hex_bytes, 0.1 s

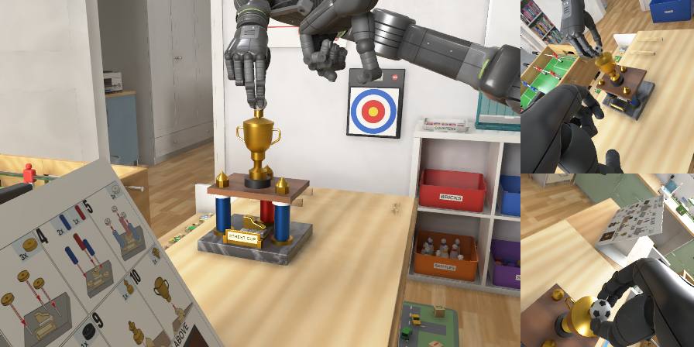R -4 88 899, 3 100 0, -13 1 -99, 22, tips 17 26 125, 22 63 126, 7 62 125, -10 43 56, -22 42 51. L 117 46 653, 12 99 8, 54 0 -84, 28, tips 16 -17 107, 16 -76 108, 6 -44 74, -10 -40 66, -21 -39 60. Base. Camera 1125, 0 25 97, 100 0 0

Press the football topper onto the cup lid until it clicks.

7FF7FF7FC800800800ED77F17FF7FF800800800800800800800800800800800800800800800800800800B6A800800800800800800800800800800800800800800800800800800
